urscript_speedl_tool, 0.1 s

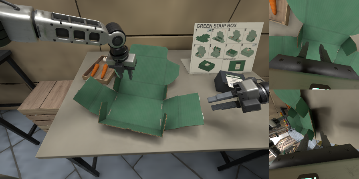R 298 350 266, -77 62 17, 60 79 -13, 40. L -41 347 426, 11 97 21, 97 -6 -23, 36. Base. Head 11 46. Camera 479, 0 72 70, 100 0 0

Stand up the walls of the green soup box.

speedl(in_tool([-0.002, -0.009, 0.072, 0.10, 0.05, 0.01]), a=5) # right
rq_move(163) # right
speedl(in_tool([0.000, 0.000, 0.000, 0.00, 0.00, 0.00]), a=5) # left
rq_move(172) # left
set_base([0.000, 0.000, 0.00])
set_head([0.00, 0.00])
